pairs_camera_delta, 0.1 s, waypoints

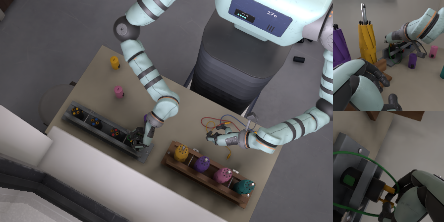R -131 111 1239, -88 23 43, 12 96 -27, 0, tips 13 31 90, 15 47 92, 5 37 56. L 168 67 1238, -39 -38 84, 85 -50 17, 8, tips 15 -25 90, 15 -54 91, 5 -36 62. Base. Camera 1312, 2 -28 -96

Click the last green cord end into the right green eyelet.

R: position x=+0 y=+0 z=+4 rotation rx=+0.0 ry=+1.0 rz=+3.4 thumb thumb_x=+1 thumb_y=+3 thumb_z=-1 index index_x=+0 index_y=-2 index_z=-1 middle middle_x=+0 middle_y=+0 middle_z=+0 | L: position x=+0 y=+0 z=+0 rotation rx=+0.1 ry=+0.0 rz=-0.3 grip=+1 thumb thumb_x=-1 thumb_y=+0 thumb_z=+0 index index_x=+0 index_y=+0 index_z=+1 middle middle_x=+0 middle_y=+0 middle_z=+0 | base forward=+0 left=+1 turn_left=+0.0
